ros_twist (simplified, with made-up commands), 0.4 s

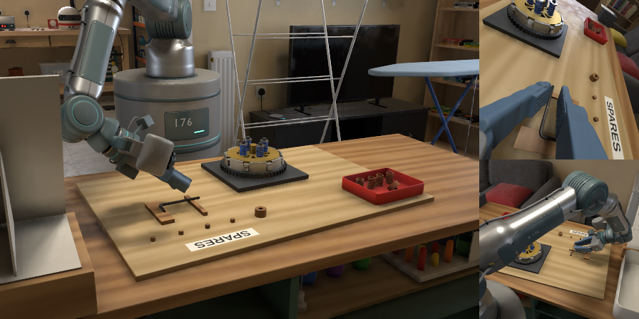R 596 -204 65, 11 78 -61, 99 0 17, 15. Base. Camera 1462 -563 431, -82 47 -32, 49 87 1

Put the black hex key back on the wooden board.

twist: {linear: {x: -0.001, y: -0.001, z: 0.193}, angular: {x: 0.00, y: 0.00, z: 0.01}}
gripper: {position: 0.090}
cmd_vel: {linear: {x: 0.000, y: 0.000}, angular: {z: 0.000}}
